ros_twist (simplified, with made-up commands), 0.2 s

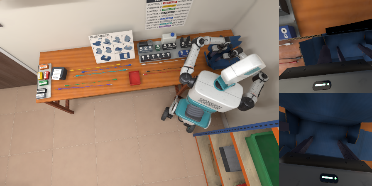R 600 -64 818, 22 14 -97, 55 -83 0, 110. L 558 60 880, 8 5 -100, 56 -83 0, 0. Base. Camera -551 351 2217, 28 14 -95, 44 -90 0

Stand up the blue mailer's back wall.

right_twist: {linear: {x: 0.023, y: -0.028, z: 0.228}, angular: {x: 0.00, y: 0.00, z: 0.00}}
right_gripper: {position: 0.110}
left_twist: {linear: {x: 0.000, y: 0.000, z: 0.000}, angular: {x: 0.00, y: 0.00, z: 0.00}}
left_gripper: {position: 0.000}
cmd_vel: {linear: {x: 0.000, y: 0.000}, angular: {z: 0.00}}
